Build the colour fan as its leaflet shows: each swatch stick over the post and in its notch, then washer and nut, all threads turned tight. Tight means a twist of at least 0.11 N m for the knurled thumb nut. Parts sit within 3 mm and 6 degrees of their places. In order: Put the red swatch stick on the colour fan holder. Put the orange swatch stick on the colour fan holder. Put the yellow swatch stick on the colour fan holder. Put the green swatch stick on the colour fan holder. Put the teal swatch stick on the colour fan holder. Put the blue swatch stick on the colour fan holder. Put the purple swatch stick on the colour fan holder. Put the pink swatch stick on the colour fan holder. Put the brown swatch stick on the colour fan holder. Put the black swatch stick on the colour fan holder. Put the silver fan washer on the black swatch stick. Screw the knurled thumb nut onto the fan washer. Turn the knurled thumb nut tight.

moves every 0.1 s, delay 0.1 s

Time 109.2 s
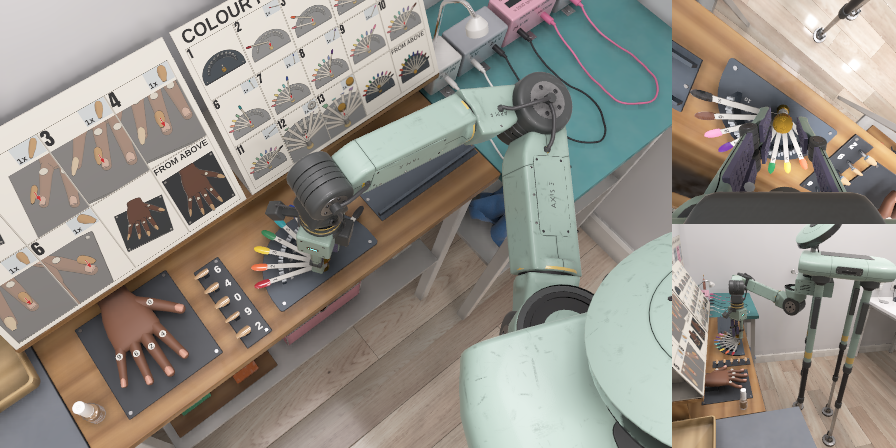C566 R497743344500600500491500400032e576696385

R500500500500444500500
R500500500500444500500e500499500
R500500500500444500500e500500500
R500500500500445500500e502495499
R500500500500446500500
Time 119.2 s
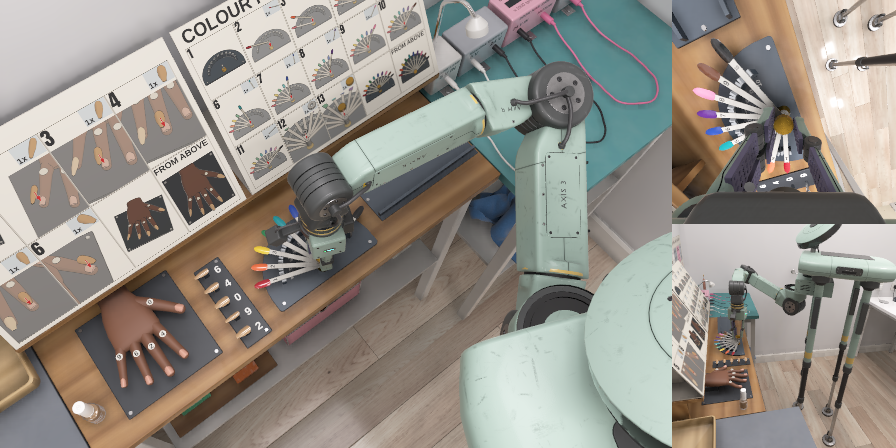C566 R497743344500600500507500400023e579686382

R499499500500555500500e500502501
R499499500500556501500e501498499
R499499500500555501500e500501500
R499499500500555500500e500495498
R499499500500555500500e499500500
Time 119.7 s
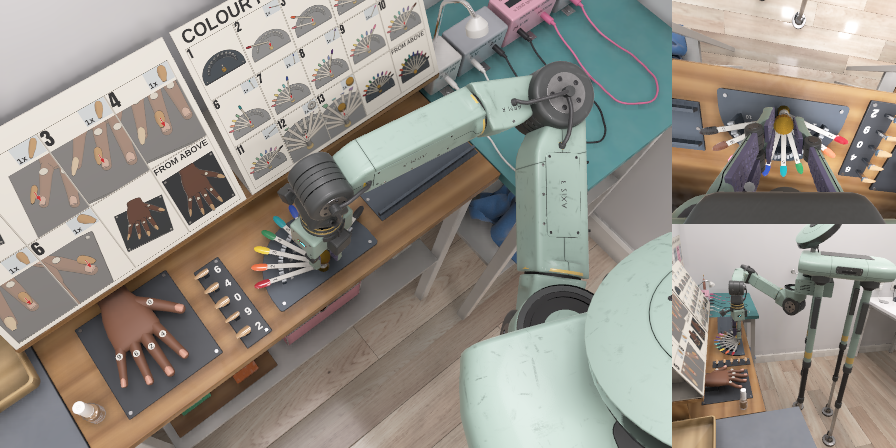C566 R497743344500600500417500444023e579685381

R499499499500555500500e499502501
R499499499500555500500e498503501
R499499499500552500500e500495498
R499499499500537500500
R500499499500521500500
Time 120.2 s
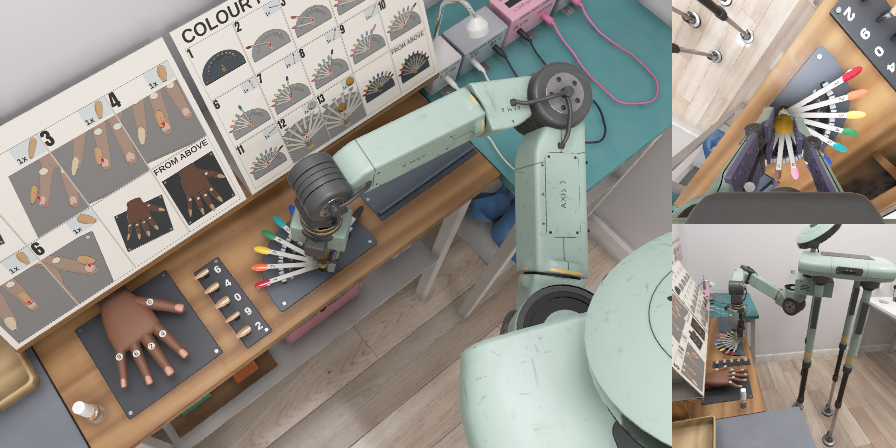C566 R497743344500600500408500538023e579684381

R500499499500509500500
hold
hold
R500500500500500500500
hold
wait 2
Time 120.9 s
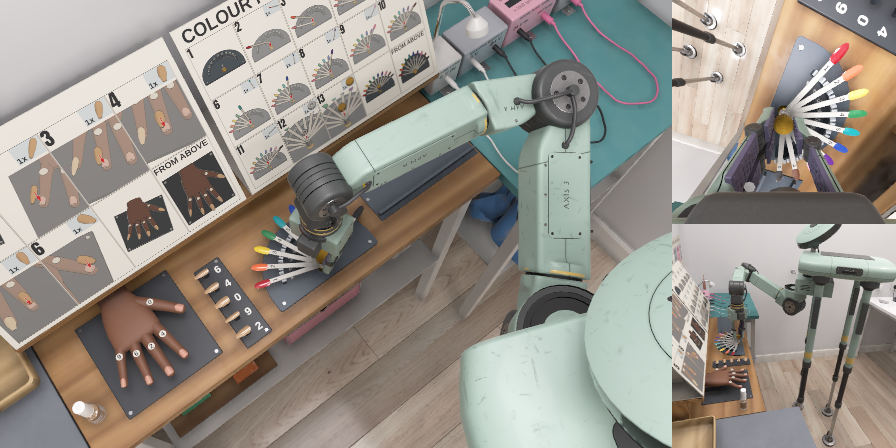C566 R497743344500600500413500550023e580682380

R500500499500494500510
R500499499500485500509
R499499499499469500500
R499500500500453500500
R500501500500446500500e494526509
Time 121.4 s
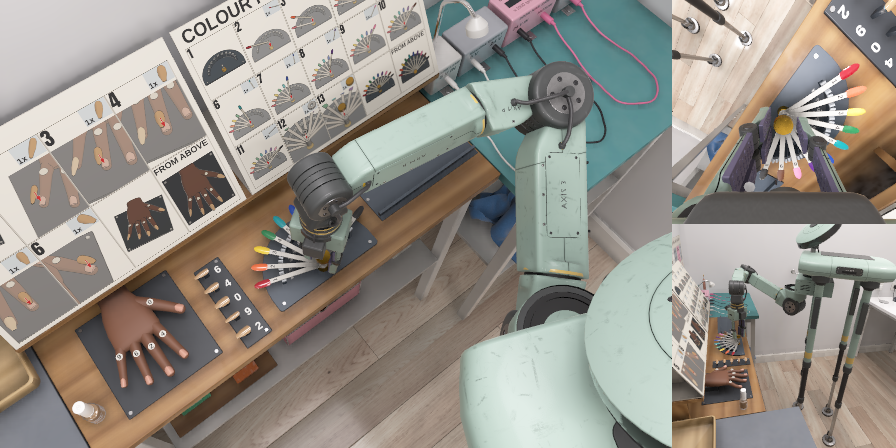C566 R497743344500600500400500508032e578687382

R500500500500445500500
R500500500500445500500
R500500500500445500500e497511503
R500500500500445500500e499504501
R500500500500445500500e499504501
